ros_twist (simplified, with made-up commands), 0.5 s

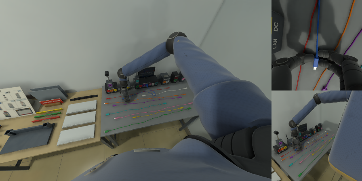R 723 -24 782, 1 3 -100, -97 -23 -2, 10, tips 0 -19 159, 15 12 159, -15 15 160. Base. Head -12 50. Camera 133 -20 1621, 62 -13 -77, -21 -98 0

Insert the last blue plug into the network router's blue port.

twist: {linear: {x: 0.000, y: 0.000, z: 0.000}, angular: {x: 0.00, y: 0.00, z: 0.00}}
gripper: {position: 0.000}
thumb: {thumb_x: 0.000, thumb_y: 0.036, thumb_z: -0.023}
index: {index_x: 0.000, index_y: -0.026, index_z: -0.017}
middle: {middle_x: 0.000, middle_y: -0.033, middle_z: -0.017}
cmd_vel: {linear: {x: 0.000, y: 0.000}, angular: {z: 0.000}}
head: {pan: 0.00, tilt: 0.00}
